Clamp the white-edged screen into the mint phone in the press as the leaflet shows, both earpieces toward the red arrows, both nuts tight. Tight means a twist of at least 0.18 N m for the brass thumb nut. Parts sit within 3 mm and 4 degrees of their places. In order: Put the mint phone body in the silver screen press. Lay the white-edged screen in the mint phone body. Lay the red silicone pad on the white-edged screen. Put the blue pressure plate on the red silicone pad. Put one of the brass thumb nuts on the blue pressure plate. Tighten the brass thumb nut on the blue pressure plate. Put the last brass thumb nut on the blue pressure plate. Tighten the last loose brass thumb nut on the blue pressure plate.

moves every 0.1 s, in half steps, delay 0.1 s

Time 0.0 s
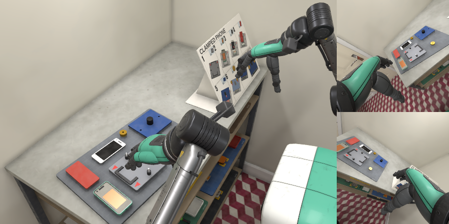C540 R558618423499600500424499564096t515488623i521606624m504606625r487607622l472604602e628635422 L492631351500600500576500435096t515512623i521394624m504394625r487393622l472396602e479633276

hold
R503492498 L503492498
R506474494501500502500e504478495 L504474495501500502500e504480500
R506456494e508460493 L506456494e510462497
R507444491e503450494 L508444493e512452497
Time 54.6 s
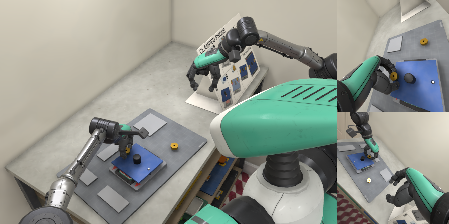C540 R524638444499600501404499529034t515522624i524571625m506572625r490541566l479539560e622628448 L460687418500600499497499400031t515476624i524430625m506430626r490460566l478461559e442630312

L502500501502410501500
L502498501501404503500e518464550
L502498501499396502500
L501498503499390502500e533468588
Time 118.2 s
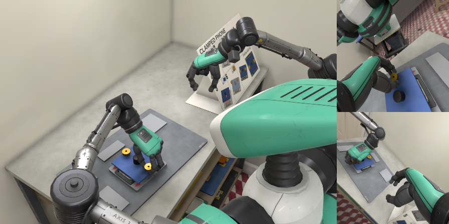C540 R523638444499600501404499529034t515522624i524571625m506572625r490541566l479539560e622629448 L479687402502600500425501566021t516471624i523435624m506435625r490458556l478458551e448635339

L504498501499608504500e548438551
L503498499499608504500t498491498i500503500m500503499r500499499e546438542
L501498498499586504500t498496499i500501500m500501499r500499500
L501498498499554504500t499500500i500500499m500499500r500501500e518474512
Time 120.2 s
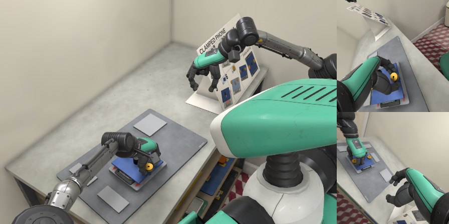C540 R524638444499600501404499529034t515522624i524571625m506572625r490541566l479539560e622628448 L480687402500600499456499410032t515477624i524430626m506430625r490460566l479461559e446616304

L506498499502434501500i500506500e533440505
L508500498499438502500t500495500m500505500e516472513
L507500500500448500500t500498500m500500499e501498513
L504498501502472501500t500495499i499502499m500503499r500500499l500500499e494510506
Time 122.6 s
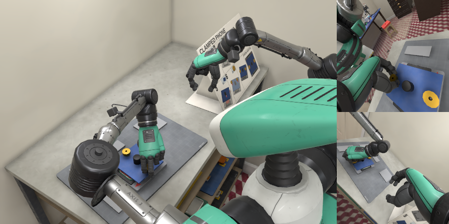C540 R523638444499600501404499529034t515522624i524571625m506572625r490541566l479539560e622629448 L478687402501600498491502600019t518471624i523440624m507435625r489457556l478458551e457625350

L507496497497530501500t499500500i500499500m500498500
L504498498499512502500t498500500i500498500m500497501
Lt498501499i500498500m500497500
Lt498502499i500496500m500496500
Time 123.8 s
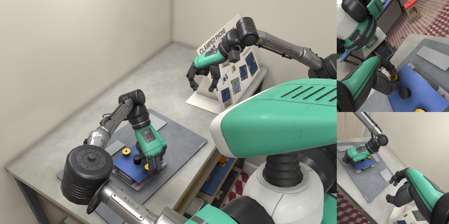C540 R524638444499600501404499529034t515522624i524571625m506572625r490541566l479539560e622629448 L480688402500600500435500576030t517477624i523433625m507430625r490458559l478460553e454625346

L500498500501394498500t499500500i500498500m500499500r500500503l501502503
L501498498501394498500r500500503
L499498497501392498500r500500502l500500502
L499498497503392499500r500500502l500500502
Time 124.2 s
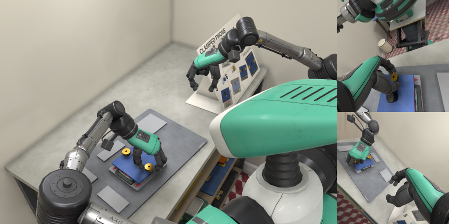C540 R524638444499600501404499529034t515522624i524571625m506572625r490541566l479539560e622629448 L480688402500600499400500507032t516477625i523430625m507429625r490458562l479462556e447625330

L501498498503392499500r500500502
L503498499501394498500t499497500i500502500m500503500r500502503l500499502e498476415
L503498499501402498500t499495500i500504500m500505500
L503496499502408501500t500495500i500504500m500505500e519442448
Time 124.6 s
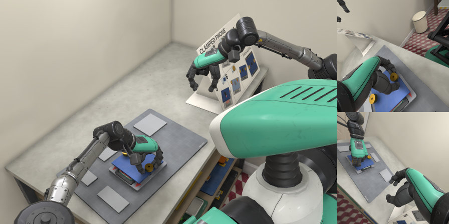C540 R523637444499600501404499529034t515522624i524571625m506572625r490541566l479539560e622629448 L480687402500600499425500434029t515475624i523431625m507431625r490459565l478461559e444622310

L503498499502434501500t500495500i500504500m500505500
L503496499503470499500t500498499i500500499m500501499
L500500500502514501500t501494498i500501499m499503498r500500498l501500499e488530500
L497500501499556502500t502489497i500503499m499505498r500500497l501500497
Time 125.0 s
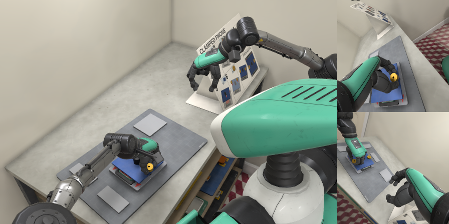C540 R524638444499600501404498529034t515522624i524571625m506572625r490541566l479539560e622629448 L481687402501600500453500412023t515473624i523435625m507433626r490460566l478461559e448614304

L496500499500582500500t501489497e482552538
L500498500500592500500t499491498r500500497l501500497
L502498501500596500500t497492498i499505499m500506498r500500497e498524573
L501500503500598500500i499504499l500499498
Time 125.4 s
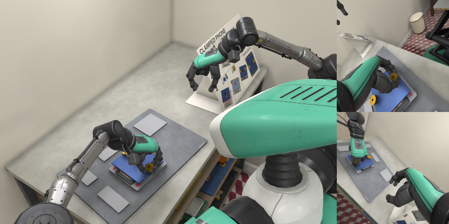C540 R524638444499600501404499529034t515522624i524571625m506572625r490541566l479539560e622629448 L480687401499600500412499452021t517470624i524435625m506434625r490460562l479461556e444624310

L501500503501598498500t497491497r500500497l500500498e513518587
L502498501498598499500l500500498
L502498501500598500500e527506590
L503500502500598500500r500499498l500499498
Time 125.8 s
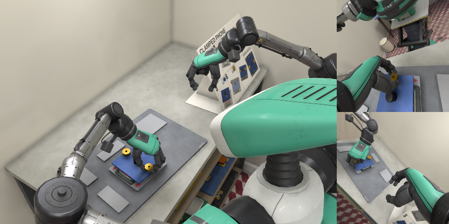C540 R523637444499600501404498529034t515522624i524571625m506572625r490541566l479539560e622628448 L479687401500600500402500522020t517471624i523436624m506435625r490460559l479460553e446628328

L503498502499580502500e529498565
L503498499497542501500t495490498m501504499
Lr500499499l500499499
hold
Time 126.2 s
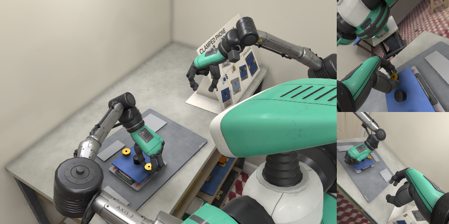C540 R524638444499600501404499529034t515522624i524571625m506572625r490541566l479539560e622629448 L480687402501600500422501562021t517471624i523435625m506436625r490459557l478459552e450628340

hold
Lt495486496i499505499m500505498r500498499
Lt497478492i499510497m500509496r500498500l501500501
Lt497473489i499512496m500511495
L501498498502504501500t498472489i499512496m500512495r499500500l501500500
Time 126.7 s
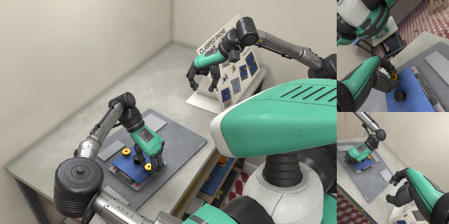C540 R524638444499600501404499529034t515522624i524571625m506572625r490541566l479539560e622629448 L480687402501600500422501562020t516471624i523436625m506436625r490457556l478458551e450628340

L501498498500522500500l500500499
L501498498500542500500
L503498499500550500500t497473489e519494529
L503498499500552500500
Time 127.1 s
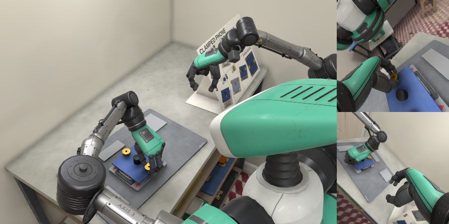C540 R524638444499600501404499529034t515522624i524571625m506572625r490541566l479539560e622629448 L479687402501600500432501573019t516470624i524436624m506436625r490457556l478458551e452629343

L501498498499554502500
L501498498499550502500
L501498498500532500500
L504498498
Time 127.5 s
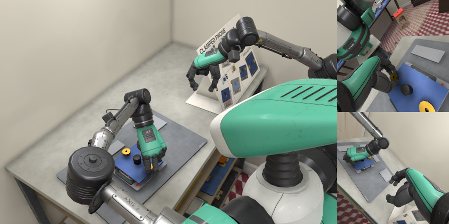C540 R523638444499600501404499529034t515522624i524571625m506572625r490541566l479539560e622629448 L479687402500600499463501593018t518470624i524437624m506436625r490457556l478459551e455628348

Lt493474490r500499499
hold
L506498499500504500500e503494502
L506498499500514500500e507490504
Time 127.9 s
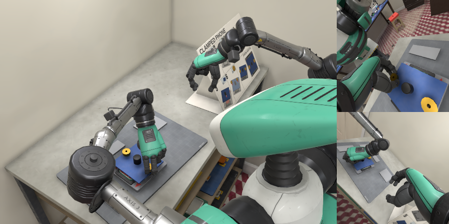C540 R523638444499600501404499529034t515522624i524571625m506572625r490541566l479539560e622629448 L479687402501600500468501595018t518470624i524438624m506436625r490457556l478458551e455628349

L506498499500526500500
L506498499500532500500t492474490e512484510
L506498499500530500500t490474490e517472511
L506498499500520500500
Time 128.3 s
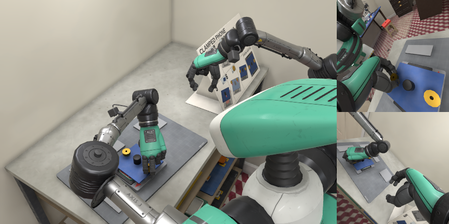C540 R523638444499600501404499529034t515522624i524571625m506572625r490541566l479539560e622629448 L479687402501600500484501599018t520470624i524438624m506436625r490457556l478458551e457626350

hold
Lt488474489m500512496
hold
L501498498500500500500
hold
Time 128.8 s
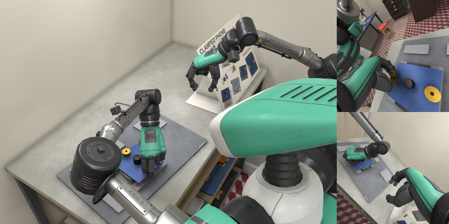C540 R523638444499600501404499529034t515522624i524571625m506572625r490541566l479539560e622628448 L479687402500600499490501599018t520469624i524438624m506436625r490457556l478458551e458624351

hold
hold
L501498498500500500500
hold
hold
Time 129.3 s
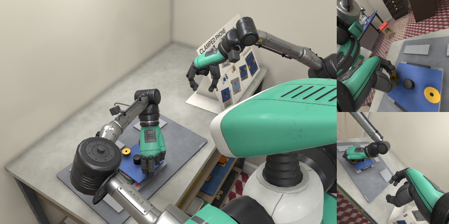C540 R523638444499600501404499529034t515522624i524571625m506572625r490541566l479539560e622628448 L479687402500600499488501599017t519469624i524438624m506436625r490457556l478458551e458624351

hold
Lt491475490i499509498
L506500499500504500500t495488496i499504499m500506498
L507500500502506501500t500501500i500499500m500500501
Lm500499500
Lt498501500i500499500m500498500
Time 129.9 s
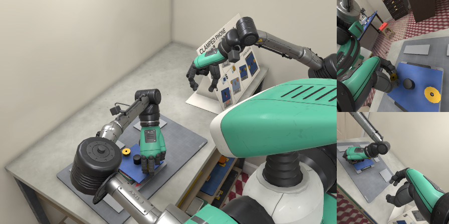C540 R523638444499600501404499529034t515522624i524571625m506572625r490541566l479539560e622628448 L479687402500600499489501599019t520470624i524437624m506435626r490457556l478458551e458624351

Lt497501500i500498500m500497500
Lt498503500i500497500m500496500
L503498499t496505499i500493500m500496499r500501502l500501501
Lt496505500i500493501r500502506l501502505
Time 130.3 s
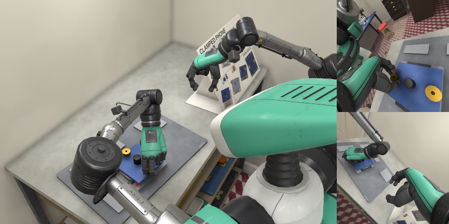C540 R524638444499600501404499529034t515522624i524571625m506572625r490541566l479539560e622628448 L480687402500600500490500600026t519474625i524434624m506431626r490457556l478459551e458624351

Lt497502500i500496501m501499500r500502504l500501504
Li500500501r500501506l501501506
L500492500r500501505
L501480498r500501505l501501504
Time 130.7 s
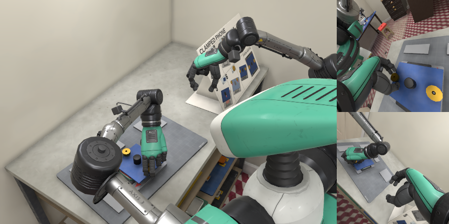C540 R524638444499600501404499529034t515522624i524571625m506572625r490541566l479539560e622628448 L480687402500600500491500600033t516477624i524429626m506430626r490459562l478461557e458623351

L502460497r500500502l500500502
L502438494r500500501e504470491
L497426479e503450473
L490426453e496438452
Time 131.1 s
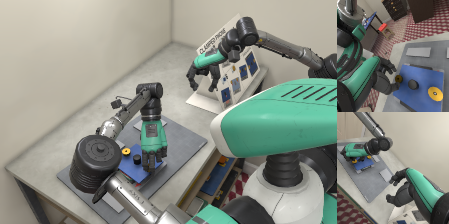C540 R524638444499600501404499529034t515522624i524571625m506572625r490541566l479539560e622629448 L480677401500600500490500600032t516477624i524430626m507430626r490460566l478461559e459617348

L484434432e489440433
L484440422e487446425
L487458432498500499500e490460434
L491472456e498472456
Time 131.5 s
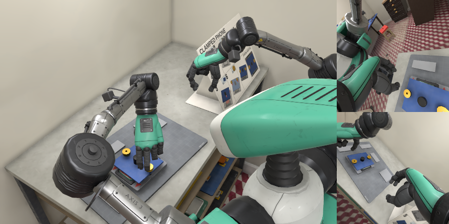C540 R524637444499600501404499529034t515522624i524571625m506572625r490541566l479539560e622628448 L477663387500600501490499600032t516477624i524430626m507430626r490460566l478461559e457605333

L495484475e501484477
hold
hold
hold
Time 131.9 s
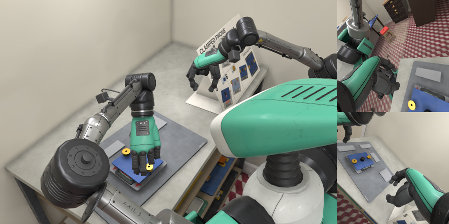C540 R524638444499600501404499529034t515522624i524571625m506572625r490541566l479539560e622628448 L476660382500600500490500600032t516477624i524430626m507430626r490460566l478461559e457603329

hold
hold
hold
hold
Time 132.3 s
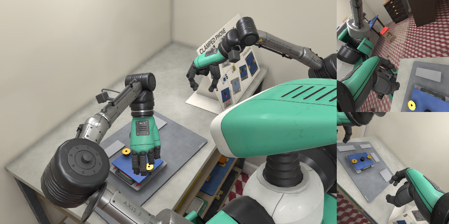C540 R524638444499600501404499529034t515522624i524571625m506572625r490541566l479539560e622628448 L476661382500600500490500600032t516477624i524430626m507430626r490460566l478461559e457603330

hold
hold
hold
hold
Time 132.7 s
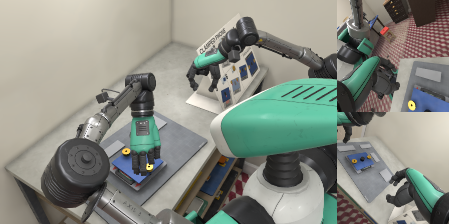C540 R524638444499600501404499529034t515522624i524571625m506572625r490541566l479539560e622628448 L476661382500600500490500600032t516477624i524430626m507430626r490460566l478461559e457603330

done
